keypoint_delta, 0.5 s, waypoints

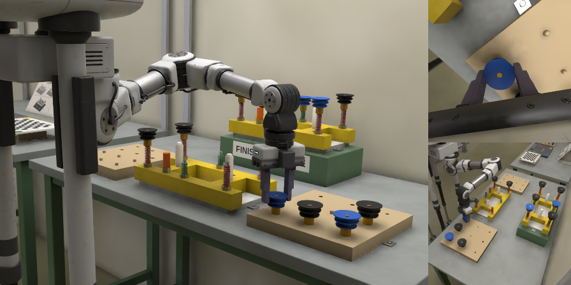R 151 369 1172, 0 100 0, 92 0 39, 47. Base. Camera 407, 0 21 98, 100 -2 0

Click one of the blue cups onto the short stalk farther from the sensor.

R495439513505499502495499498 B500500500
